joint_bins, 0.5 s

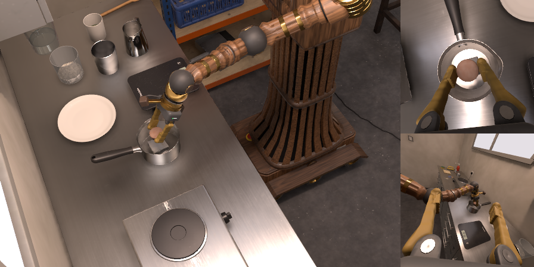R joints 157 57 28 144 108 -20 -3, 373 -73 374, 42 90 -7, 91 -42 7, 100. L joints 64 -19 -138 58 -36 75 -21, 716 246 90, 51 1 -86, 1 -100 -1, 41. Torso joints 479. Camera 899 1202 1444, -18 -54 -82, -90 42 -7

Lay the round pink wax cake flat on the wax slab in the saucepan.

128 128 128 128 128 128 127 255 128 127 154 111 114 102 123 94 128
